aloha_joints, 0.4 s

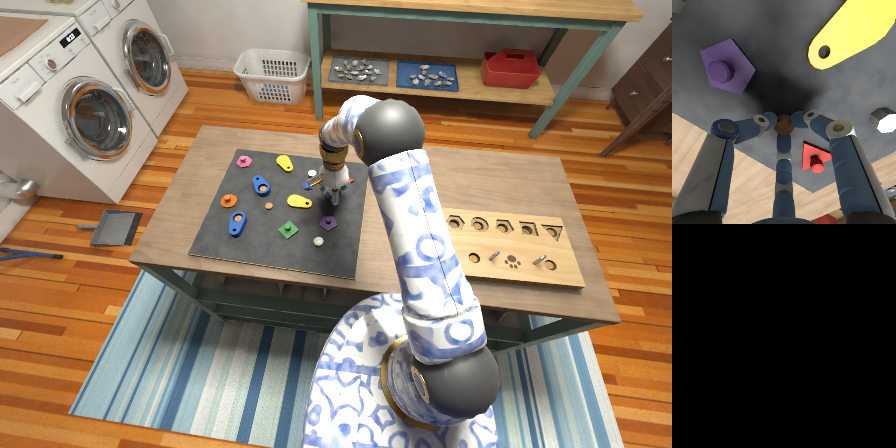R joints -25 53 0 83 1 43 13, 552 232 42, 1 1 -100, 98 20 1, 19, tips 0 -18 146, 15 9 146, -15 9 147. Torso joints 543. Base. Camera 8 160 777, 52 6 -85, 12 -99 0
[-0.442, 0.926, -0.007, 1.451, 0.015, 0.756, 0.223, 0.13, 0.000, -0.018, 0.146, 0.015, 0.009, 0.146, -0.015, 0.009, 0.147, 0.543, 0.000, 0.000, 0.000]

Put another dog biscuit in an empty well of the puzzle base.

[-0.285, 0.796, 0.003, 1.632, 0.006, 0.704, 0.068, 0.03, 0.000, -0.011, 0.143, 0.007, 0.004, 0.142, -0.007, 0.004, 0.142, 0.543, 0.000, 0.000, 0.000]
